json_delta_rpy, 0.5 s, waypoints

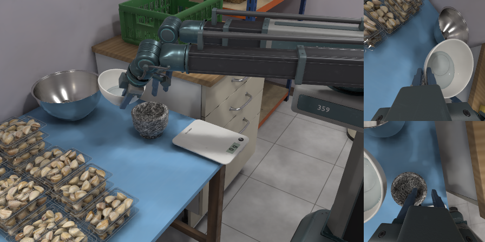R 207 -733 151, -6 -27 -96, -97 25 -1, 38. L 383 -740 187, -10 -57 -81, -66 -57 48, 12. Camera 1052 -56 746, -68 -47 -56, -57 82 -1

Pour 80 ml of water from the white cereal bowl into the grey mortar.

{"right": {"position": {"x": -4.5, "y": 9.9, "z": -0.4}, "rotation": {"roll": 0.2, "pitch": 0.1, "yaw": 0.0}}, "left": {"position": {"x": -55.1, "y": -40.6, "z": 15.5}, "rotation": {"roll": -6.6, "pitch": -5.6, "yaw": -10.9}, "grip": 0.00}}
